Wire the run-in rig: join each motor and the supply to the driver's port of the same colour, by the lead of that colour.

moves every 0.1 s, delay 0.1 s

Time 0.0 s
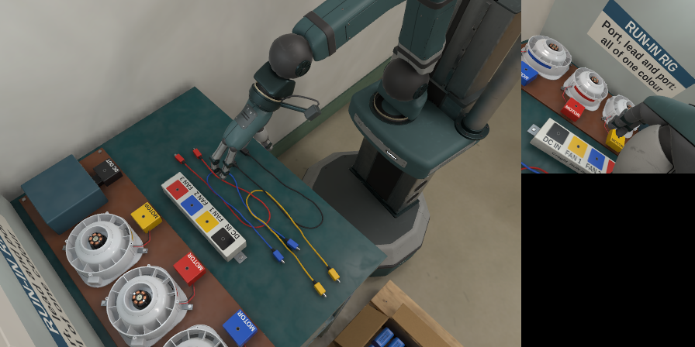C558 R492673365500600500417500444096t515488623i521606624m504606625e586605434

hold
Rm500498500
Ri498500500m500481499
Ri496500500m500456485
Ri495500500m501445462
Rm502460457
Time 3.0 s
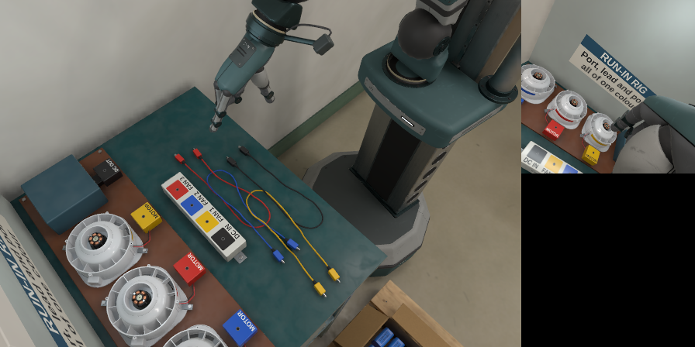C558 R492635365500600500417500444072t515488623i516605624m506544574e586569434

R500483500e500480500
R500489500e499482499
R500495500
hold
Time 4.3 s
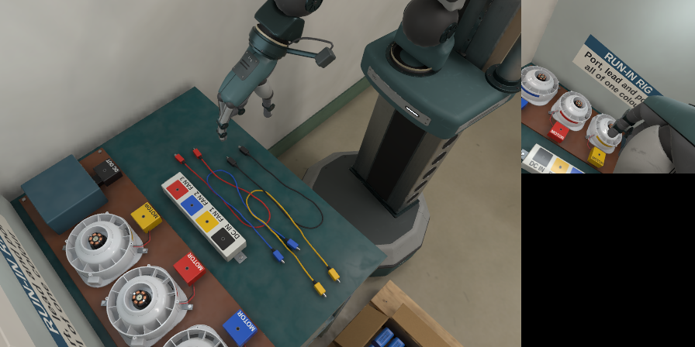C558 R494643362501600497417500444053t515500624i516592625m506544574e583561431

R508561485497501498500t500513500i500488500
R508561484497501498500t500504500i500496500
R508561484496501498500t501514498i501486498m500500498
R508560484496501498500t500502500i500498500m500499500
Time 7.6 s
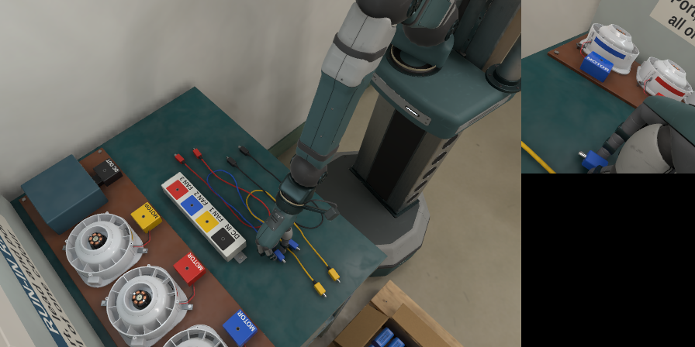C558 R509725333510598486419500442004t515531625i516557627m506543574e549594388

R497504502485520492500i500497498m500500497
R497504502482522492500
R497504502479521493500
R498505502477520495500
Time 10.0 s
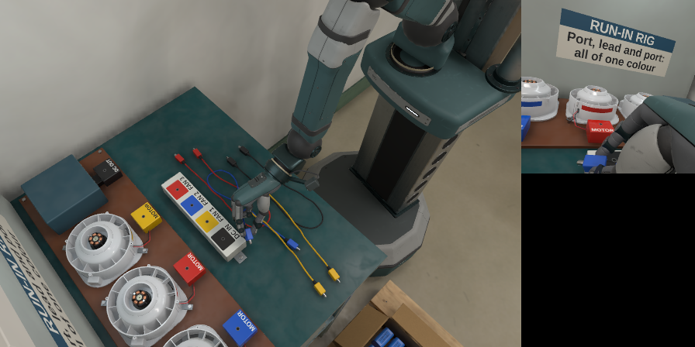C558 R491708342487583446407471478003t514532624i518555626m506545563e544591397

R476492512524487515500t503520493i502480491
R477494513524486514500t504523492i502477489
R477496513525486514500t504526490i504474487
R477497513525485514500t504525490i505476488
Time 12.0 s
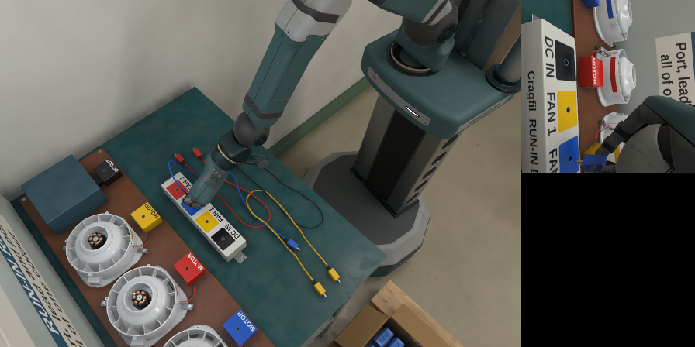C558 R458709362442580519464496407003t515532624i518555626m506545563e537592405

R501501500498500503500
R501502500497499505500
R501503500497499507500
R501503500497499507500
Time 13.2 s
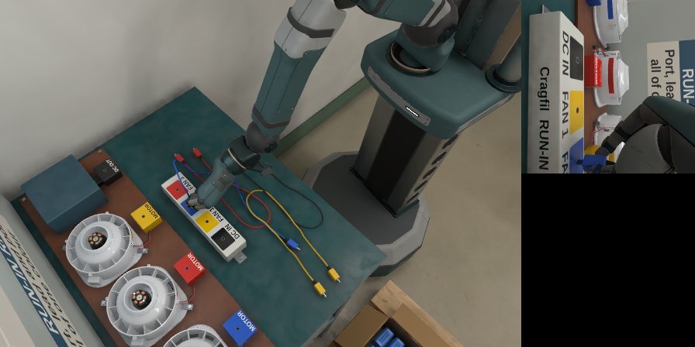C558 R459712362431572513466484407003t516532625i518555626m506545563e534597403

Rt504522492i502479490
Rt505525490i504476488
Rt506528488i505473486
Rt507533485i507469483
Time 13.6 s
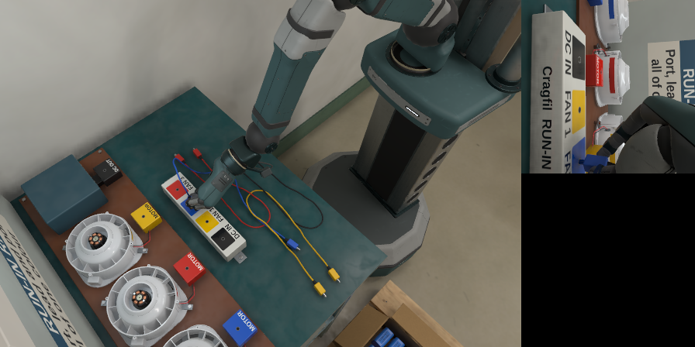C558 R459712362431571513466484407003t515532624i516555625m506545563e534597403

R500504501t507534484i507468481
R501507502501500499500
R502509502
R502511502501500499500
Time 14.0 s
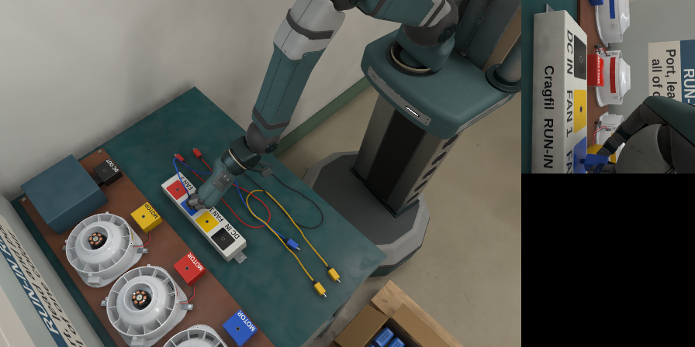C558 R459713362431571513466484407002t515533624i516555625m506545563e534597403

R502512503t507532485
R501513504502500498500
R501515505t505531485
R502516505
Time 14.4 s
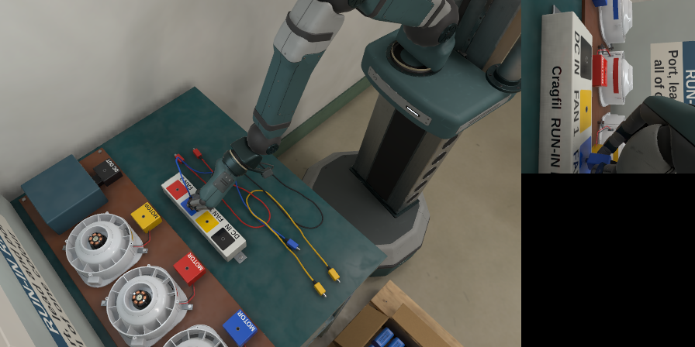C558 R459714363431571513466484407001t513535623i516557626m506545563e533598402

hold
R501509503
R500502501500500499500
R499497499
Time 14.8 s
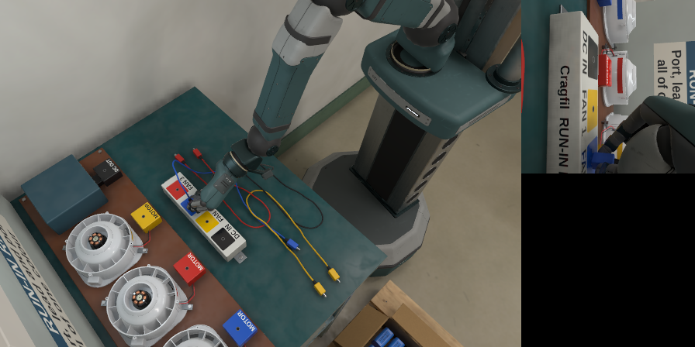C558 R459716363431571513467485407000t510539622i515560626m506545563e532599402

R498497499500500499500
R499497499t507526489i507466483
Rt507527488i507466482
Rt507530486i507465481
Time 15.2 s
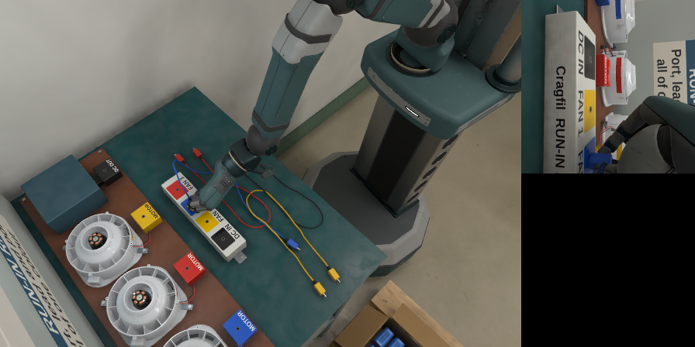C558 R459715362432572513466485407000t511537623i516558626m506545563e533599402

Rt505524490i505473488
R500500500t501508497i501490497
Rt500499500i500501500
R500500500t500497500i500503500
R501499500t500495500i499505499
R505490499t502483501i499517499m500498503
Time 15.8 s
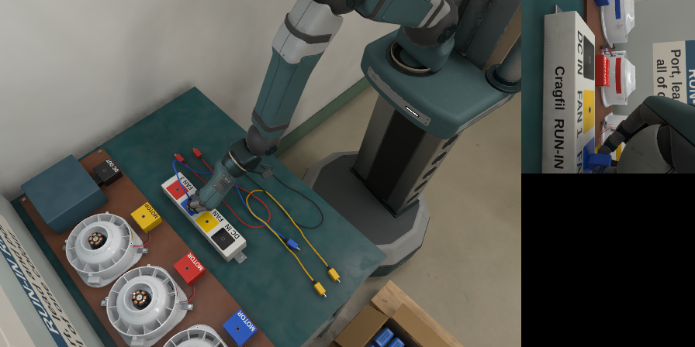C558 R459715362432572513466485407004t511534623i516560626m506545563e533599402

R509477498500499500500t503483501i499517499m500499503
R515462498500498500500t503489501i500511500m500499507
R518452502500499499500i500503500m500500506
R511456518500503495500m500500506
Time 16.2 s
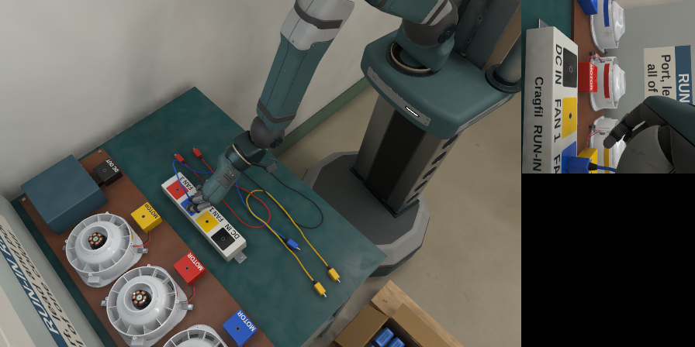C558 R463706362431572512468485407027t514518624i515577625m506544567e539590404

R500469535501509490500m500500505
R485496545501513488500
R474521548500515487500
R470535546500515488500
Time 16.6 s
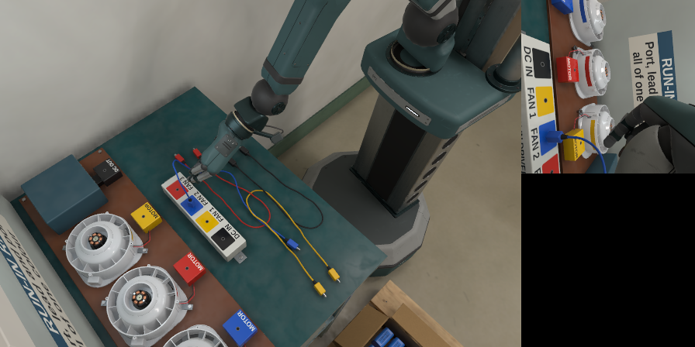C558 R464693374442579519456490411028t515517624i515577626m506543574e547579414

R472537543500513490500
R477534536500510493500
R481529527500508495500
R486523518500505497500
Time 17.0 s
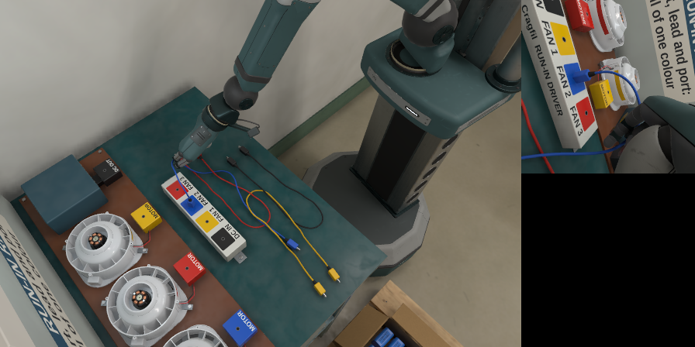C558 R454707391459587528440497420028t515517624i515577626m506544574e534588418

R492516512500503499500
R497508506
R499502502
R499500501500500500500
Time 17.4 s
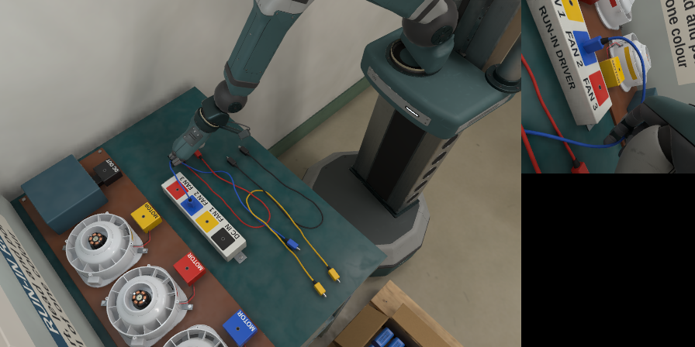C558 R449716398464588531434500424028t515517624i515577626m506544574e529594419

R500500500
hold
hold
hold
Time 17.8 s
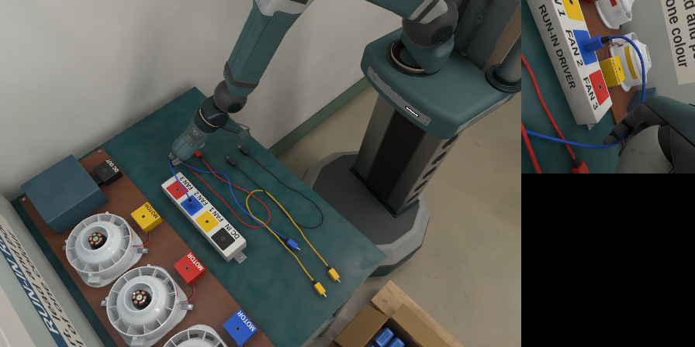C558 R449717398464588531434500424028t515517624i515577626m506544574e529594419

R498504502500501500500t500505500i500494500
R495508505
R494512506500501500500i500494500
R495515505500501500500t500504500i500494500
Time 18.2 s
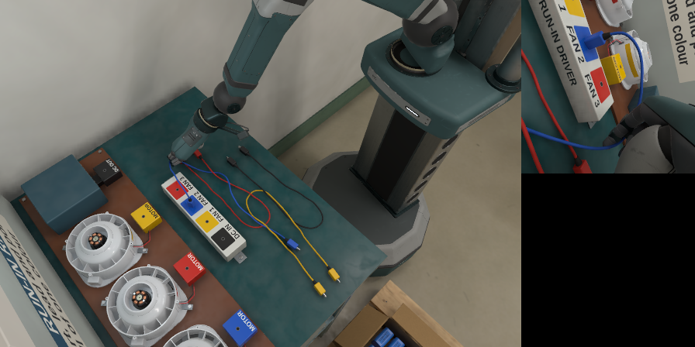C558 R448718399465588531434500425022t515521624i515573626m506544574e528595420

R496514504500501500500i500494500
R498512503t500504500i500494500
R498508502t500504500i500494500
R499505501t500504500i500494500
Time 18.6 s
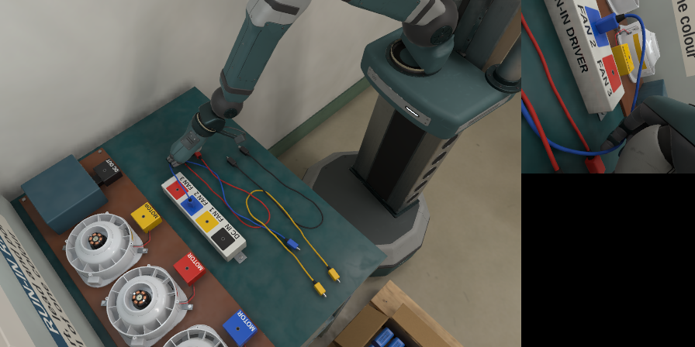C558 R446723400465588532433500426016t515524624i515567626m506544574e525600420

R500503500t500504500i500493500
Rt500504500i501493500
Rt500505500i501492499
Rt500505500i501490499
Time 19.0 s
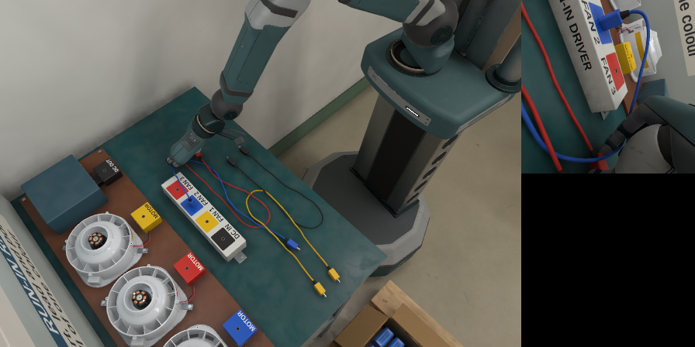C558 R446725400465588532433500426008t515529624i515561627m506544574e524601420

Rt500505500i501491499
R501502501501499500500t500502499i501493498
R501503500504494505500t500505499i501491498m500500498
R501504499508489510500m500500497
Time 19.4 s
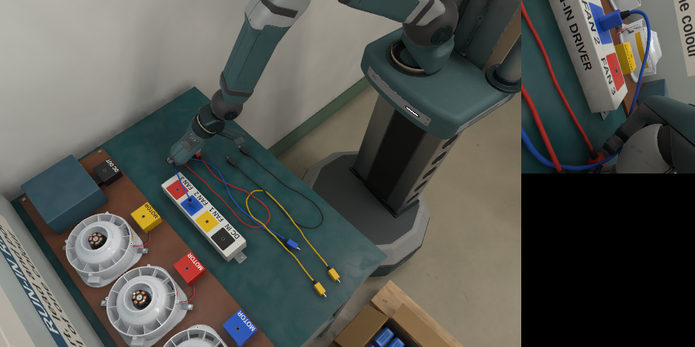C558 R446725400464588532433500426003t515532625i516558627m506544574e524601420

R502504498511486514500
R502504497512486516500i501493498m500500498
R501504497511487517500
R500504497510490516500
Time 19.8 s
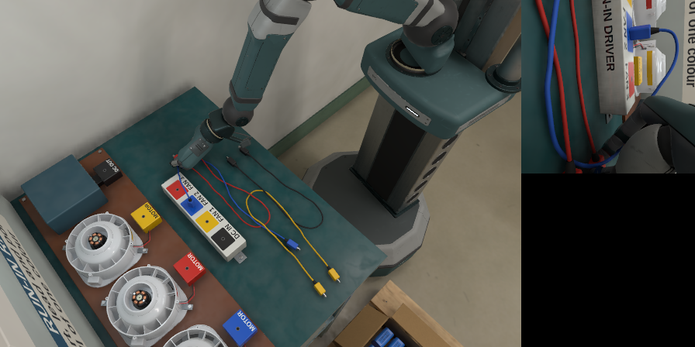C558 R445725400442574535448499415004t514530625i516555627m506544571e523604418

R500503498506494510500
hold
hold
Rt502510497i502491497
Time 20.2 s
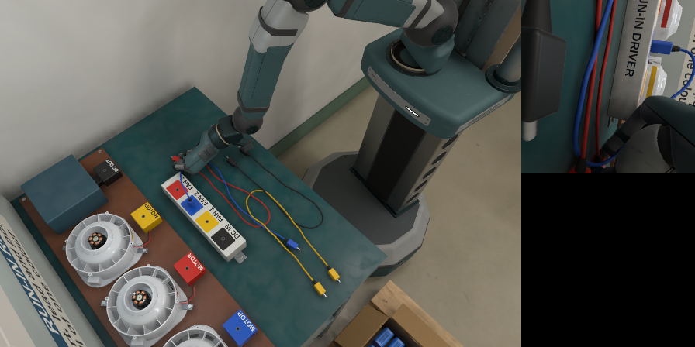C558 R445726399428560535456500410004t514530625i516554626m507544571e521608416

R500499499t503521494i504481493m500500499
R500491499t504532487i506470485m500500497
R500482498499500500500t505535485i507467482
R501474494492504497500t504528490i505473488m500500497
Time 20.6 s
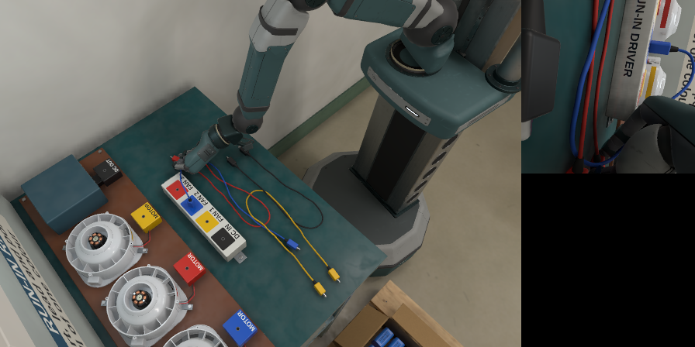C558 R445724399428560535456500410002t514531625i516554626m507544570e522606417

R500469491485508494500t503520494i503481493m500500497
R500472490480512491500m500500497
R499478489476514490500t504521494i501480492m500500497
R499483489475516489500
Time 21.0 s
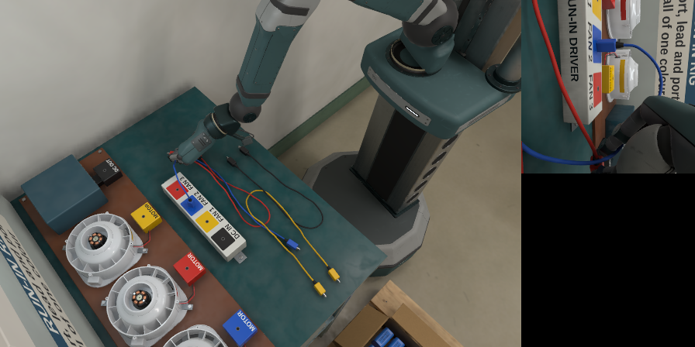C558 R445713395437572529446487417001t511532625i521552626m507544566e528596418

R499487489475516489500t507522493i498480491m500501498
R499489489475516490500t507521494i498481492
R499491490475517489500t508523493i499480491
R500493490475517489500t509521494i501481492
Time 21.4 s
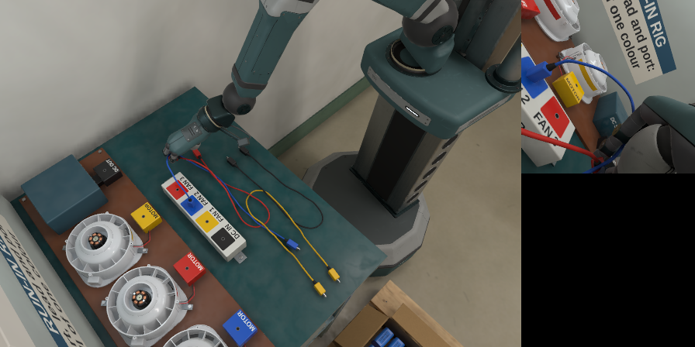C558 R446707390456589511425470441001t508532624i519552626m507545563e531592418

R500494490476517490500
R500496491476517490500
R500497491476518489500
R501499490476518489500
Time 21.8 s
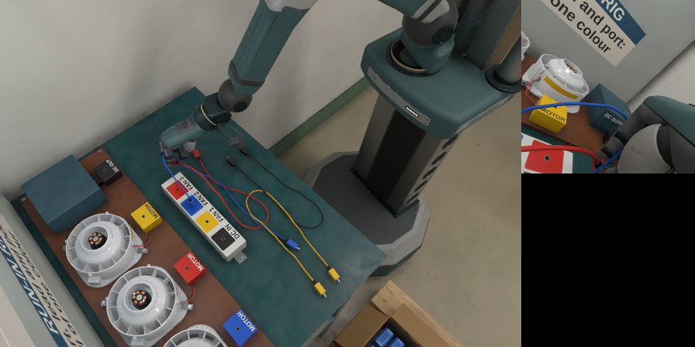C558 R446705385469595489410467470002t507531625i516552626m507545562e532591418

R501500490476518489500
R501502491477517490500
R501503491479516490500
R502505492482514491500
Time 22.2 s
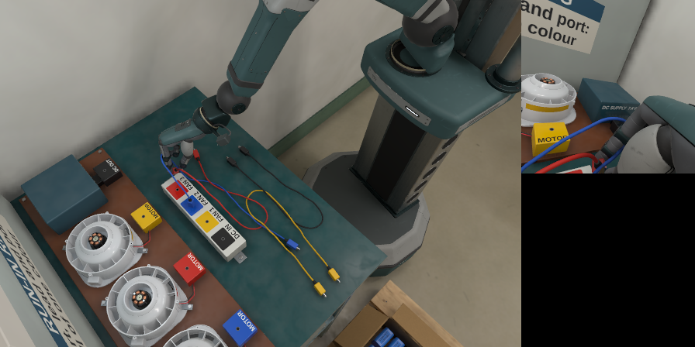C558 R447705379479589459402481510002t508531625i516552626m507545562e532591417

R502506493486511493500
R501507494491507496500
R500509495495503498500
R500506497
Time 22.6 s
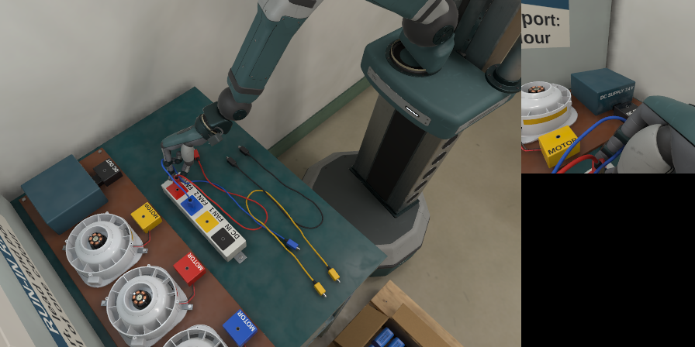C558 R448707375480581444404496528002t508531625i516552626m507545562e531593416

hold
hold
Rm499496502
hold
